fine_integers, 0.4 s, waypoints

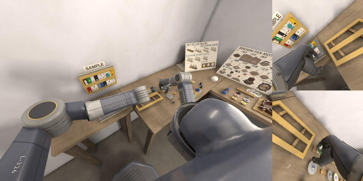R 403 -524 74, -1 -17 -99, 100 -6 0, 22, tips 15 21 124, 15 72 125, 6 43 74, -10 40 66, -21 39 60. L 415 -230 95, 0 1 -100, -100 5 0, 22, tips 15 -21 125, 15 -72 126, 6 -43 74, -10 -40 66, -22 -39 60. Base. Head -35 45. Camera 100 -49 586, 58 -40 -70, -57 -82 0
40287,-52358,7352,21987,20697,-1805,2165,1490,2126,12414,1550,7249,12531,617,4332,7445,-982,4020,6648,-2129,3908,5960,41529,-23021,9547,-21584,22756,80,2153,1494,-2145,12461,1514,-7247,12559,617,-4348,7401,-988,-4018,6585,-2163,-3938,5965,0,0,0,-6038,7780

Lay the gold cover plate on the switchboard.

40263,-52450,6607,21879,20789,-1927,2144,1505,2112,12414,1542,7257,12528,581,4369,7390,-1033,4019,6630,-2146,3913,5927,41712,-25684,6839,-21598,22786,-21,2160,1478,-2128,12478,1471,-7234,12572,601,-4334,7414,-989,-4017,6591,-2116,-3913,5892,2,9,-2,-6034,7780
